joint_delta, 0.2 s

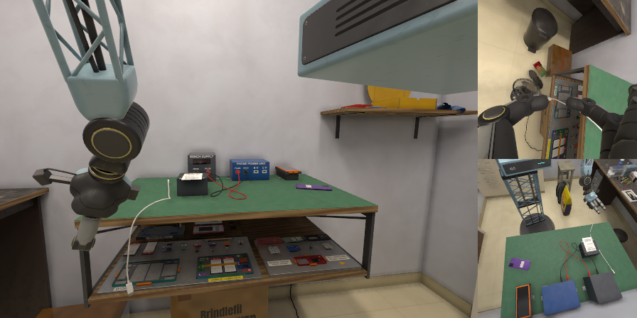R joints -90 70 -33 114 0 -26 86, 475 554 862, 55 31 -78, 84 -13 53, 28, tips 0 -27 158, 30 124 157, 0 25 160, -30 125 157. Torso joints 696. Camera -81 423 1076, 92 -38 -12, -38 -92 1

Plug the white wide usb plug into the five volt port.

R484522503512584462544499t500501501i500500500m500500500r500500500 T497
